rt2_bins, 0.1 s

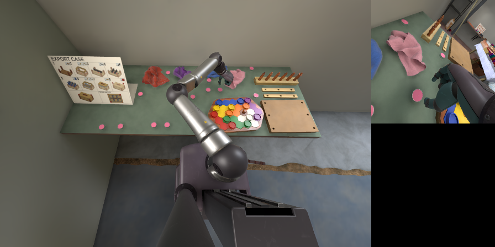R 642 -126 87, -1 0 -100, -4 -100 0, 30, tips 15 16 125, 15 77 125, 6 44 74, -10 40 66, -21 39 60. Base. Camera 3 155 797, 41 0 -91, 0 -100 0

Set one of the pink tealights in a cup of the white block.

0 129 128 119 126 128 132 175 128 128 128 128 128 128 128 128 128 128 128 128 128 128 128 128 128 128
